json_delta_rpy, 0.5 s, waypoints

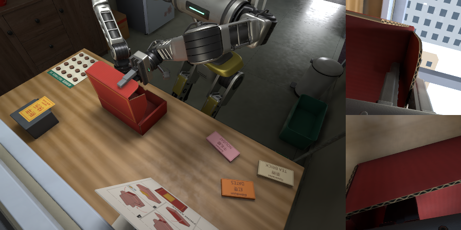R 409 -120 16, 15 17 -97, -18 97 14, 0. L 486 30 232, 98 17 -13, 13 2 99, 13. Base. Camera 687 496 699, -41 -45 -79, -74 67 1

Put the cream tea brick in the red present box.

{"right": {"position": {"x": -1.5, "y": 0.0, "z": 2.5}, "rotation": {"roll": 0.0, "pitch": 0.4, "yaw": -0.2}}, "left": {"position": {"x": -59.0, "y": 12.4, "z": 53.9}, "rotation": {"roll": -6.8, "pitch": 27.9, "yaw": 0.3}, "grip": 0.71}, "base": {"forward": -0.1, "left": 0.0, "turn_left": 0.0}}
